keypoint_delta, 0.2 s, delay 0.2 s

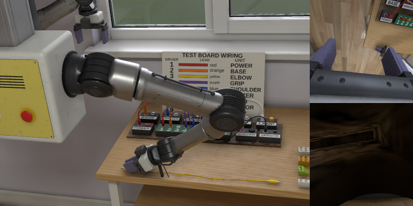R -179 951 1412, -85 47 24, -27 0 -96, 11. L -291 575 1723, 0 100 0, 96 0 -27, 94. Base. Camera 974, -4 45 89, 100 9 0

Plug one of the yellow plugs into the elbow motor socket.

R500496500497500489503500511 L500500500 B500500500
